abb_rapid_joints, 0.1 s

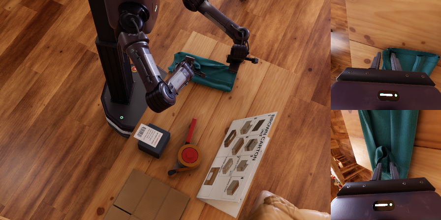R joints 73 56 -124 120 -18 -12 -37, 315 -71 37, 8 57 -82, -13 -81 -57, 22. L joints 43 -13 -31 41 -58 -88 -100, 540 -22 26, 3 20 -98, -15 -97 -20, 29. Torso joints 775. Base. Camera 374 -1056 1624, -8 41 -91, 98 19 0
T_ROB_R: MoveAbsJ [73.0,55.7,-124.0,120.5,-17.9,-12.3,-37.1], vmax, fine, tool0;
T_ROB_R: g_MoveTo 22.5;
T_ROB_L: MoveAbsJ [43.3,-12.7,-31.3,41.3,-57.9,-87.6,-100.0], vmax, fine, tool0;
T_ROB_L: g_MoveTo 28.7;
Set_torso [774.8];
Set_base [0.0,0.0,0.0];

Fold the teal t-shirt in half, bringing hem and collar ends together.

T_ROB_R: MoveAbsJ [73.5,56.2,-124.0,121.2,-18.7,-12.9,-37.0], vmax, fine, tool0;
T_ROB_L: MoveAbsJ [43.0,-12.3,-30.5,41.8,-58.6,-87.3,-100.1], vmax, fine, tool0;
T_ROB_L: g_MoveTo 34.7;
Set_base [0.0,0.1,0.0];
